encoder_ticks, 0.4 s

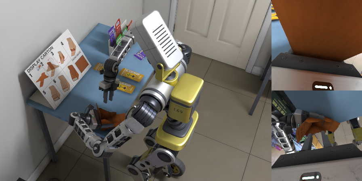R joints 91 18 -101 108 -86 60 -78, 346 57 922, -8 34 -94, -27 -91 -31, 31. L joints 31 28 -45 71 -74 101 -106, 324 93 798, -64 -67 -38, -73 69 0, 83. Torso joints 411. Base. Camera -318 1042 2363, 29 -59 -76, -88 -47 2
3087,2256,904,3273,1064,2731,1162,31,2396,2365,1535,2861,1204,3201,846,83,411,0,0,2048

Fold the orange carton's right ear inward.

3037,2233,765,3326,811,2666,1066,31,2396,2363,1534,2856,1202,3200,841,80,414,0,0,2048
